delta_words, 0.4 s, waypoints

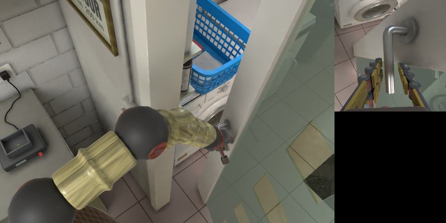R 268 1064 531, 41 85 34, 83 -50 24, 34. Camera 2096, 2 84 54, 100 -2 0

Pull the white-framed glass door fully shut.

R left 9 down 5 near 4 tipaway 3 ccw 1 tipleft 1 close 33
